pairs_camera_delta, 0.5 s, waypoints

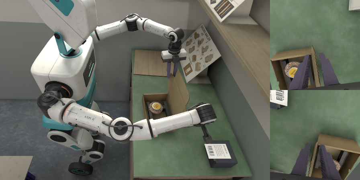R 252 176 840, 0 35 94, -99 11 -4, 25. L 221 -89 1022, 6 71 70, 99 -13 5, 25. Base. Camera 897, 6 -66 -75

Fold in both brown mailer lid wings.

R: position x=-16 y=+6 z=+10 rotation rx=-0.3 ry=+3.0 rz=+4.5 grip=-25 | L: position x=-17 y=+11 z=+7 rotation rx=-0.3 ry=-4.2 rz=-3.5 grip=-25 | base forward=+0 left=+0 turn_left=+0.0
